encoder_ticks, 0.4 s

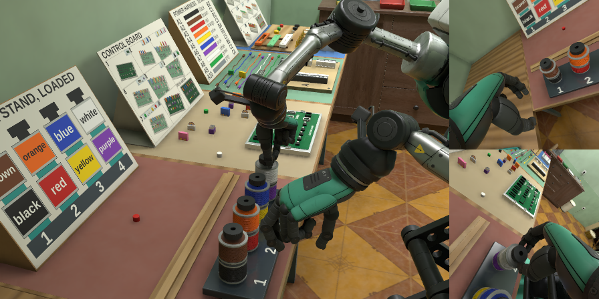R joints 129 2 -116 72 -67 114 -16, 516 -46 924, -2 0 -100, -27 -96 1, 24, tips 9 28 123, 23 69 125, 6 64 124, -10 43 56, -22 42 51. L joints 112 86 -78 128 79 -78 43, 477 300 973, -1 -1 -100, -100 0 1, 47, tips 15 -16 124, 24 -77 126, 6 -77 125, -10 -40 65, -21 -39 59. Torso joints 156. Base. Camera 555 883 1436, 6 -88 -47, -100 -6 0
3516,2076,732,2864,1291,3340,1868,24,9,28,123,23,69,125,6,64,124,-10,43,56,-22,42,51,3324,3029,1155,3499,2943,1166,2533,47,15,-16,124,24,-77,126,6,-77,125,-10,-40,65,-21,-39,59,156,0,0,2048

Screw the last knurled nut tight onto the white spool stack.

3545,2097,744,2917,1244,3324,1782,41,14,16,124,23,79,125,6,75,124,-10,42,57,-21,41,52,3324,3029,1156,3499,2943,1166,2534,46,15,-16,124,24,-77,126,6,-78,125,-10,-40,65,-21,-39,59,156,0,0,2048
